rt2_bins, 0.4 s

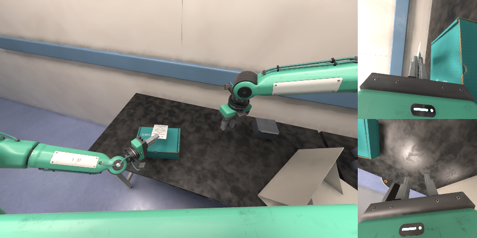R 488 -225 269, -1 0 -100, 33 -94 0, 35. L 501 100 173, 71 -69 -13, -10 8 -99, 0. Base. Head -1 49. Camera 132 -2 729, 66 -2 -75, -3 -100 0

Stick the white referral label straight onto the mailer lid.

0 150 171 108 128 128 102 174 133 128 98 128 128 119 255 128 128 128 128 128
